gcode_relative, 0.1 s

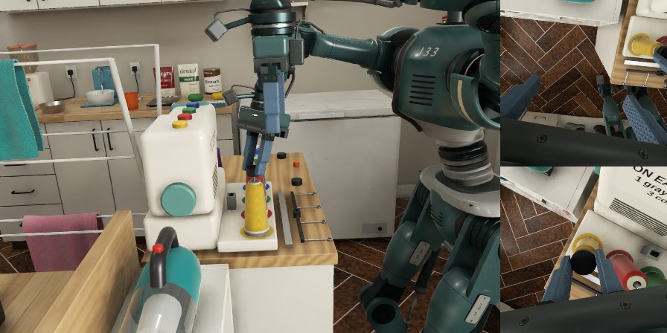R 517 117 178, 26 16 -95, 53 -85 0, 30. L 501 306 328, 0 0 -100, -26 -96 0, 110. Base. Camera 618 960 480, -10 -94 -33, -99 13 -5

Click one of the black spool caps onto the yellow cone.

T1 G91 G1 X0.1 Y-0.1 Z-6.5 A0.0 B0.0 C0.0 S0.0
